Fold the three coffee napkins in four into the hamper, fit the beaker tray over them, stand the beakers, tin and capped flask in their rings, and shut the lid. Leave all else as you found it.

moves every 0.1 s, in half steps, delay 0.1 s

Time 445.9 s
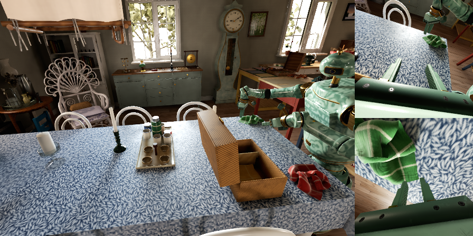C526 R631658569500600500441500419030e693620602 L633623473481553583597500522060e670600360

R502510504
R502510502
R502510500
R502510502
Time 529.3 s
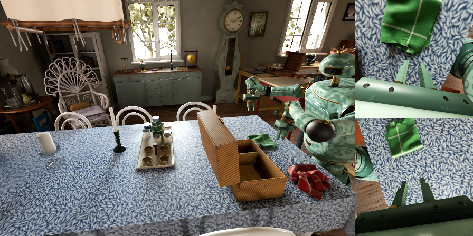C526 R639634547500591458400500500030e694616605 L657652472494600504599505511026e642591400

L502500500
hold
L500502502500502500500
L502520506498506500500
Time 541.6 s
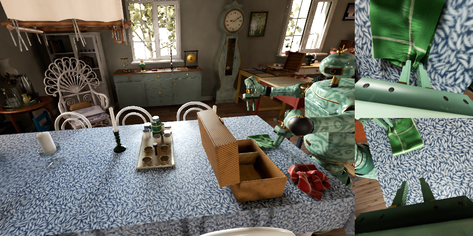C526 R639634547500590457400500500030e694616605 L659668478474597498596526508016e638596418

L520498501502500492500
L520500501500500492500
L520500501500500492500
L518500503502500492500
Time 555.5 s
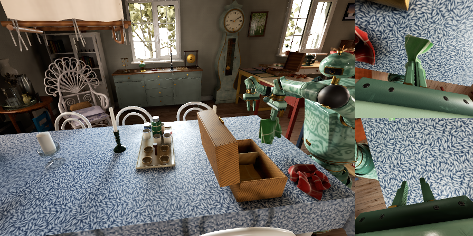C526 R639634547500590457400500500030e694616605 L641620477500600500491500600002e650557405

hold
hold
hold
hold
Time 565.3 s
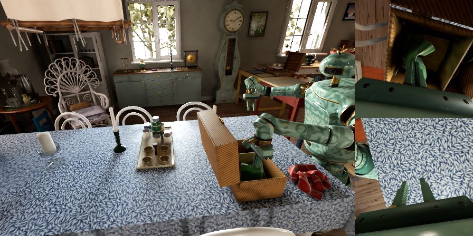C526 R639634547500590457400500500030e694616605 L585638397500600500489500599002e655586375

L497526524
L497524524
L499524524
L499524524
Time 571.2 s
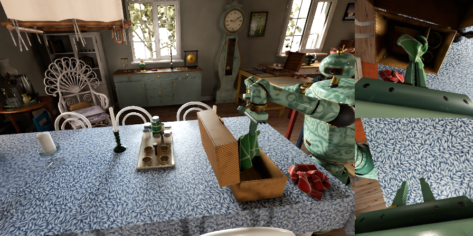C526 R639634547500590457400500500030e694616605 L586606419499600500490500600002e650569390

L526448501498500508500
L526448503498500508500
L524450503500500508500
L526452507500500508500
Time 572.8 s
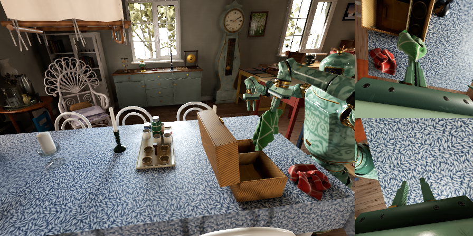C526 R639634547500590457400500500030e694616605 L623592451490599498491501600002e661552388

L543514566502500496500
L531524575502500494500
L525532577502500494500
L525532577502502494500
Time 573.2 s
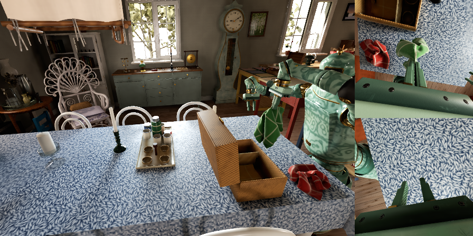C526 R639634547500590457400500500030e694616605 L631596465492600499491501600002e659549396

L525530577502502494500
L525532577502500494500
L525532577
L525532577502500496500
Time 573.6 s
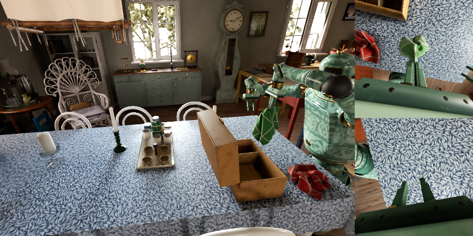C526 R639634547500591457400500500030e694616605 L637604484497600499491501600002e654549413

L526530579502500494500
L523528573504500494500
L516518545
L507506516
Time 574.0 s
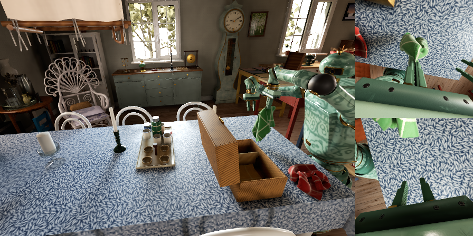C526 R639634547500590457400500500030e694616605 L642610497500600499491501600002e652550425

hold
hold
hold
hold
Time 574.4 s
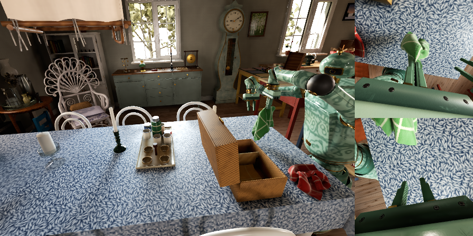C526 R639634547500590457400500500030e694616605 L642610498500600500491500600002e652551426

hold
hold
hold
hold
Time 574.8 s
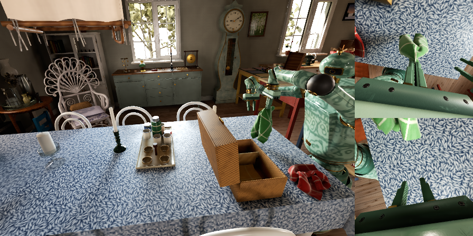C526 R639634547500590457400500500030e694616605 L642610498500600500491500600002e652551426

hold
hold
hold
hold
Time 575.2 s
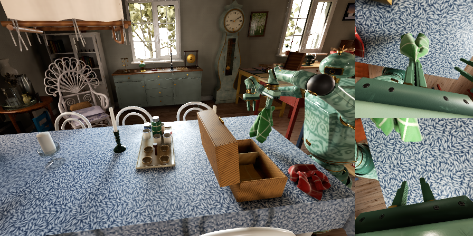C526 R639634547500590457400500500030e694616605 L642610498500600500491500600002e652551426

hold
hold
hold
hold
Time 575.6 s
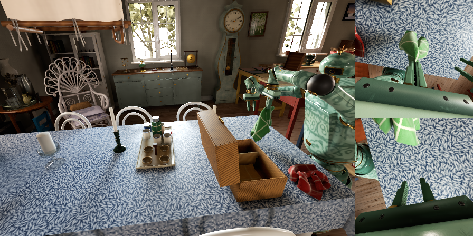C526 R639634547500590457400500500030e694616605 L642610498500600500491500600002e652551426

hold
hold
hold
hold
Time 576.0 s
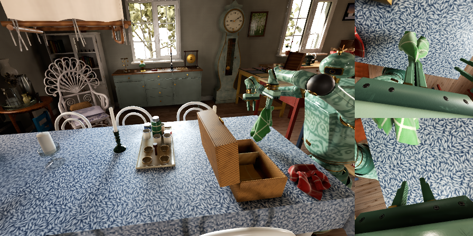C526 R639634547500590457400500500030e694616605 L642610498500600500491500600002e652551426

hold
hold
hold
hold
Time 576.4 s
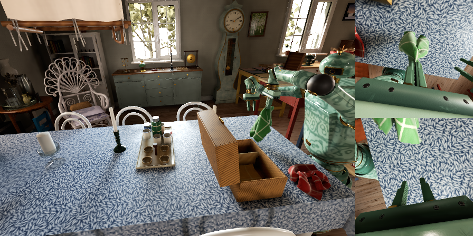C526 R639634547500590457400500500030e694616605 L642610498500600500491500600002e652551426

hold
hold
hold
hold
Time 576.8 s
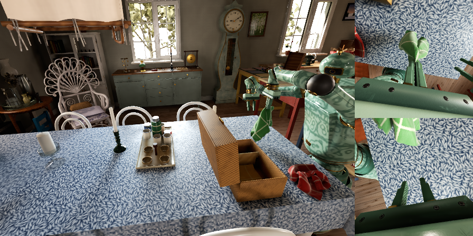C526 R639634547500590457400500500030e694616605 L642610498500600500491500600002e652551426

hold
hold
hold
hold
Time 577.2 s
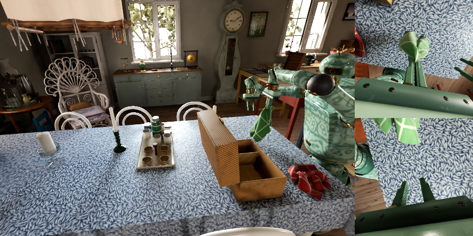C526 R639634547500590457400500500030e694616605 L642610498500600500491500600002e652551426

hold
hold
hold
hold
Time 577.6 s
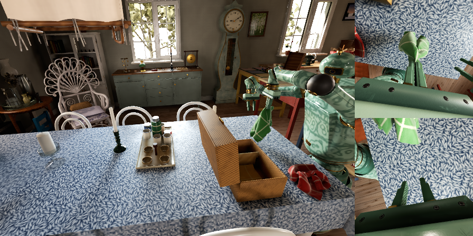C526 R639634547500590457400500500030e694616605 L642610498500600500491500600002e652551426

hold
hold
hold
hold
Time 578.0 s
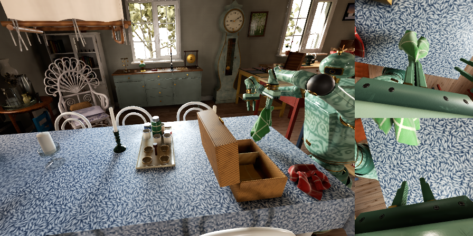C526 R639634547500590457400500500030e694616605 L642610498500600500491500600002e652551426

L504512510e492512510
L507524522
L507530526
L507530526
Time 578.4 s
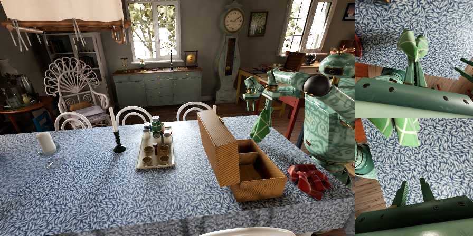C526 R639634547500590457400500500030e694616605 L643613501500600500491500600002e651553428

L509528526
L509530524
L508534510
L506536496
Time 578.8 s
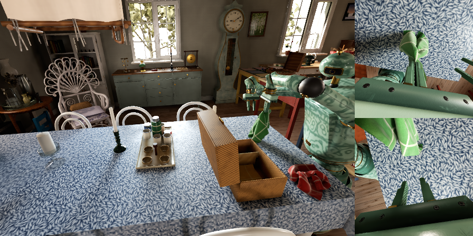C526 R639634547500590457400500500030e694616605 L645620506500600500491500600002e649556434

L505538488
L505538486
L505534480
L505530472
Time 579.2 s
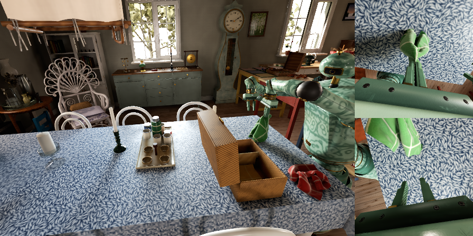C526 R639634547500590457400500500030e694616605 L646629504500600500491500600002e647560433

L505528468
L505528468
L507528468
L507526468
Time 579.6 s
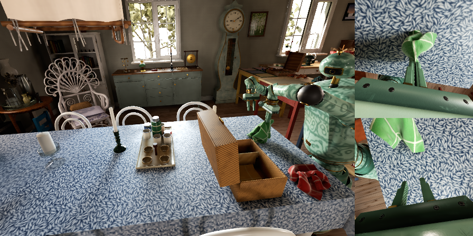C526 R639634547500590457400500500030e694616605 L646635497500600500491500600002e645562427

L505526468
L505528468
L505528468
L504526466
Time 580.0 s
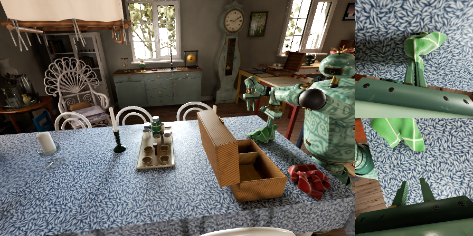C526 R639634547500590457400500500030e694616605 L647641490500600500491500600002e644565421

L504528466
L504528466
L504528466498498500500
L504528464
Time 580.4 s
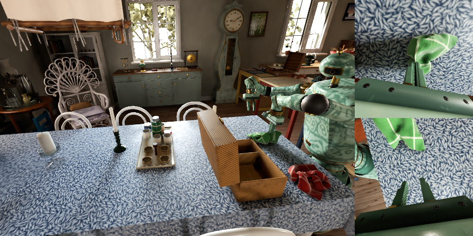C526 R639634547500590457400500500030e694616605 L648647483500600500491500600002e643569415

L504528466
L504528466
L503524468504500502500
L503522472508500502500
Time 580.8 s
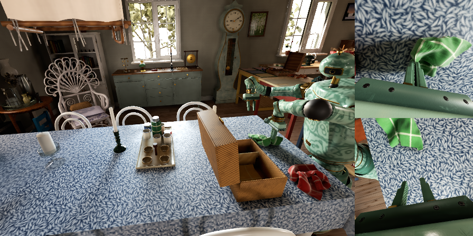C526 R639634547500590457400500500030e694616605 L649654475500600501491499600002e643573406

L503522474510500502500
L503522474510500502500
L503522474508500502500e508534454
L503522474508500502500e510534454
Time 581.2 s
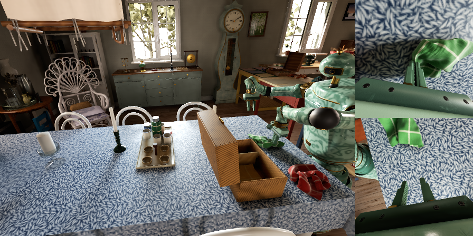C526 R639634547500590457400500500030e694616605 L649659469499600508491492599002e644580397

L505522474510500500500
L503520476510500500500
L501512484
hold
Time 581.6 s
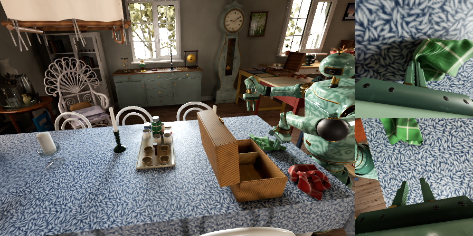C526 R639634547500590457400500500030e694616605 L650663464499599514491486599002e647584389

hold
hold
hold
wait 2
L502500500500500502518
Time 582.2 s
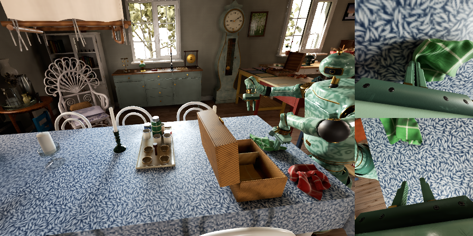C526 R639634547500590457400500500030e694616605 L650664464499599514491486599002e647585388

hold
L502498500500500500500
hold
hold
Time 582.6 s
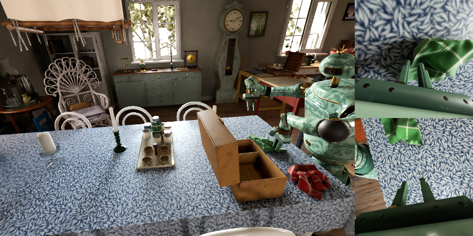C526 R639634547500590457400500500030e694616605 L650663464499599514491486599020e647585388

hold
R504500494502500500500 L500492498500504500508
R509504480506498500500 L498468494496512504500
R514508463510498502500 L497444488494518506500
R518510457512498501500 L497434486492522508500
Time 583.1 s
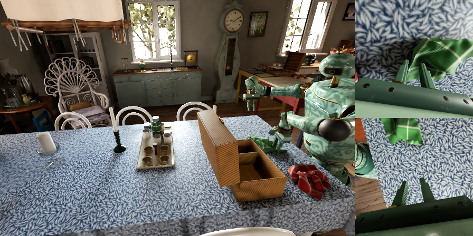C526 R640634545500591459400500500030e693616605 L649661464498599513495487599028e647583388

R518512459512496499500 L493438486494524508500
R516512465510498500500 L489452486497526512500
R517510469508498502500 L487466485501528516500
R517510473508498502500 L485472485503530518500
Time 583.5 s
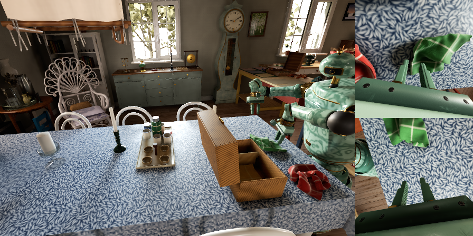C526 R643637537501594467400500498030e689615601 L648648461493599510513491599028e651575385

R517510473506498500500 L485472485503530518500
R515512471506498500500 L485472485503530518500
R515510471508498500500 L485472485503528518500
R517510471508498500500 L485472485503528518500
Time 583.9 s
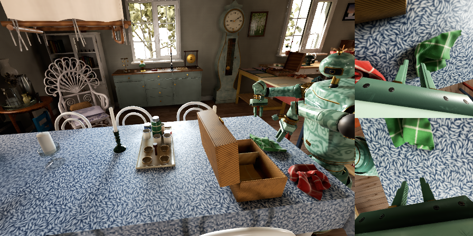C526 R646640531501596472400500497030e686615599 L644642458483597516537491593028e656576377

R517510473508498502500 L487470485503530518500
R515510473508498502500 L487472487503530518500
R515510473508500500500 L487472487503528518500
R517512471506500500500e483504477 L487472487503530516500
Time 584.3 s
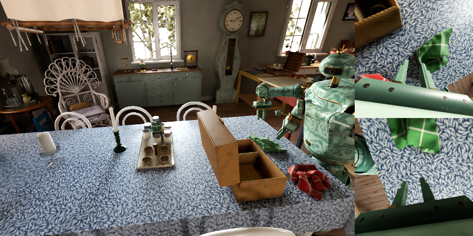C526 R650642525501598479400500495030e682614595 L641636454474594523557495582028e662578370

R515510471506498502500e481506475 L487472489505530516500
R513510467508498502500 L490480494511526514500
R508510462508498500500 L492486500515524511500
R508508460508498500500 L492488504517524511500
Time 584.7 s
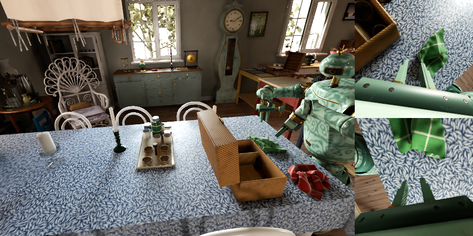C526 R653645518501599484400500494030e677614590 L638631452470589533573499568028e668582363

R508508462508498502500 L494488506519524511500
R508508462506498502500 L494488506518524509500
R508508462506498500500 L494490504516524509500
R508508462508500500500 L496490504516524509500
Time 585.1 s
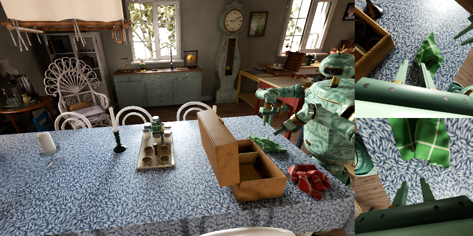C526 R654647509501599490400500493030e671612582 L637628454471582550584497553028e675587357

R508510460508500502500 L496488504518524509500
R508508460506498502500e480500455 L496488504519526511500
R508508462506498502500e482502455 L496488504517526511500
R508510462508498502500 L496488502516524509500
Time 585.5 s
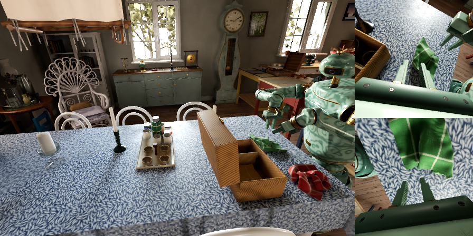C526 R656649500500600496400500492030e665611570 L635626455477571567594498534028e681592353

R506508466506498502500 L496488502514520509500
R505502480 L498492502508512506500
R504500496500500500500
hold
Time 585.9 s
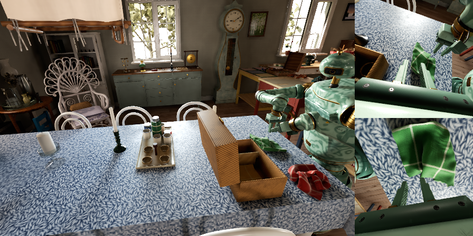C526 R656651494500600500400500491030e663610565 L635624455482564574597500523028e683593353

hold
R502516496500492500497
R504536494500484500500
R504546494500480500500
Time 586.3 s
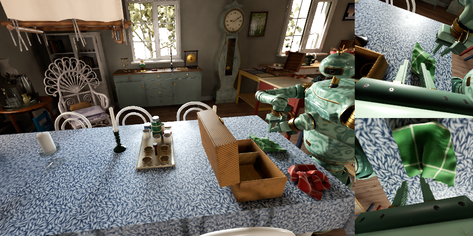C526 R657653494500600500401500487027e664613564 L635624455482564575597500523028e682593353

R504542496500482500500
R504526496500488500500e510534496
hold
hold
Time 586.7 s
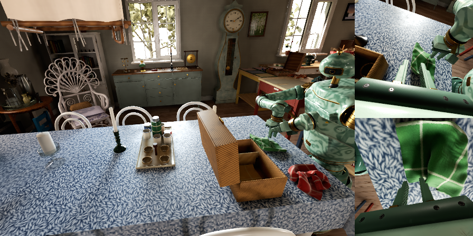C526 R657661493501600500403501477027e665620563 L635624455482564574597500523028e682593353

hold
hold
R500504500
R500508500
R502510502
